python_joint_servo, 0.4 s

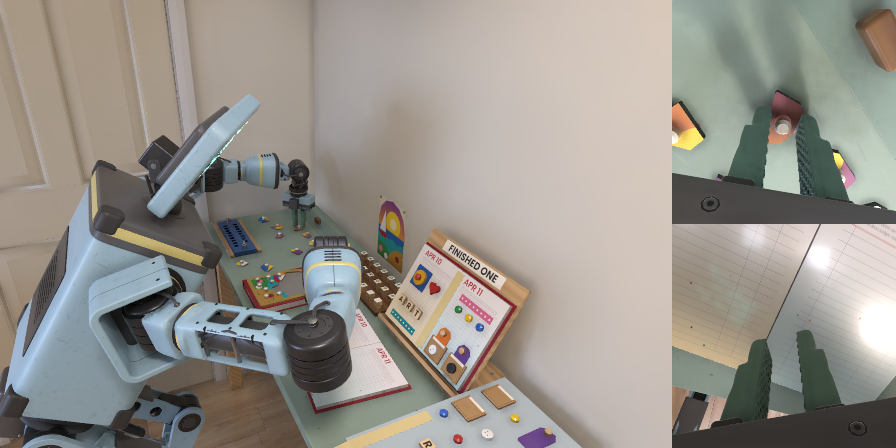R joints 136 55 -96 123 -82 90 -144, 438 -236 82, 1 0 -100, 51 -86 0, 21. L joints 127 47 -100 57 -84 85 -132, 633 459 20, 0 0 -100, 64 -77 0, 21. Torso joints 309. Base. Camera 63 -1037 769, 39 82 -42, 90 -43 1
right.servo_j([2.373, 0.963, -1.675, 2.141, -1.428, 1.564, -2.509])
right.gripper.move(0.021)
left.servo_j([2.215, 0.828, -1.753, 0.994, -1.461, 1.484, -2.296])
left.gripper.move(0.021)
torso.move(0.309)
base.move(0.000, 0.000, 0.000)

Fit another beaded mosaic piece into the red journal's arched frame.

left.servo_j([2.215, 0.830, -1.752, 0.996, -1.460, 1.481, -2.297])
left.gripper.move(0.008)
